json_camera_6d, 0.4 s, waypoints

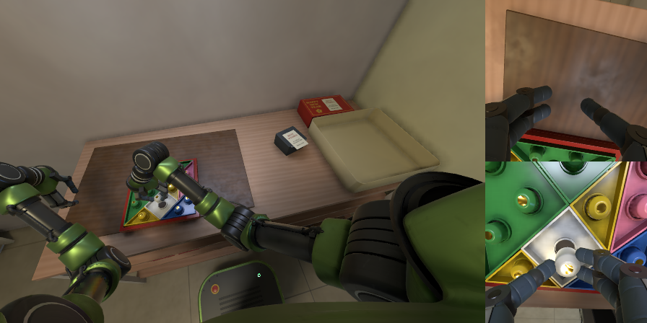R -333 139 674, 0 60 80, 93 -29 22, 20, tips 0 -19 145, 12 19 146, -12 18 147. L -630 129 642, 0 60 80, -31 -76 57, 32, tips 0 25 145, 12 -24 146, -12 -24 146. Base. Camera 714, 0 -60 -80
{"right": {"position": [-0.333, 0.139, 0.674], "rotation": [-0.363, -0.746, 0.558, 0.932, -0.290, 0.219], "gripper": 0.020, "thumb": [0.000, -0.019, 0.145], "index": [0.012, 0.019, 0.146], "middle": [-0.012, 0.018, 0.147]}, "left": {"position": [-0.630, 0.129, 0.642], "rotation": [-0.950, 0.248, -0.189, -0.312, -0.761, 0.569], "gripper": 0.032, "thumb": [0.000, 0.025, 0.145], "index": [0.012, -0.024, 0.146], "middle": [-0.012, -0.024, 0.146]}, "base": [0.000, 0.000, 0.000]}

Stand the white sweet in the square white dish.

{"right": {"position": [-0.335, 0.142, 0.676], "rotation": [-0.371, -0.744, 0.555, 0.928, -0.295, 0.225], "gripper": 0.006, "thumb": [0.000, -0.012, 0.143], "index": [0.012, 0.013, 0.145], "middle": [-0.012, 0.012, 0.145]}, "left": {"position": [-0.629, 0.129, 0.642], "rotation": [-0.950, 0.248, -0.189, -0.312, -0.761, 0.569], "gripper": 0.033, "thumb": [0.000, 0.025, 0.145], "index": [0.012, -0.024, 0.146], "middle": [-0.012, -0.024, 0.146]}, "base": [0.000, 0.000, 0.000]}
